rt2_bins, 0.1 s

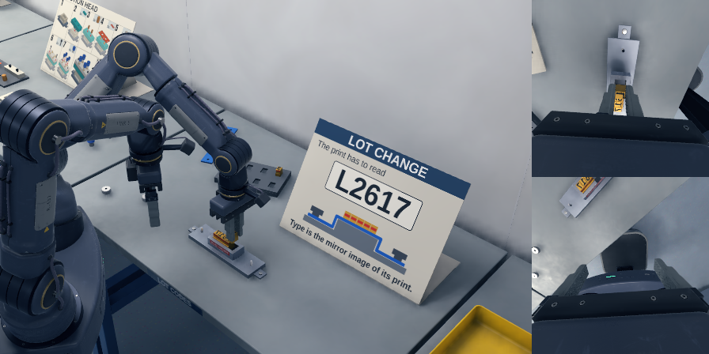R 309 11 229, 0 0 -100, 0 -100 0, 110. L 493 51 81, 0 0 -100, -83 -56 0, 16. Base. Camera 305 -1191 1150, 17 79 -58, 98 -21 0

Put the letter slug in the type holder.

0 128 128 128 128 128 128 0 128 128 128 128 128 128 255 128 128 128
